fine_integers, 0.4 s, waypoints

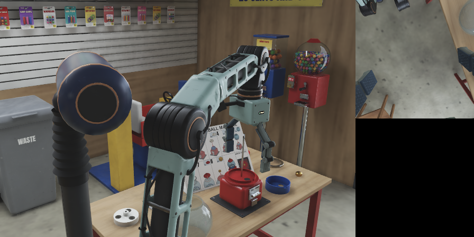R 391 184 1198, 0 0 -100, 0 100 0, 138. Base. Camera -190 -477 1604, 46 83 -31, 87 -49 0
39079,18399,119839,20,31381,-26,13800,0,0,0

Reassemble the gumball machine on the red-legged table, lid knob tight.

39150,18410,119799,25,31404,-16,13800,9240,-2455,1287
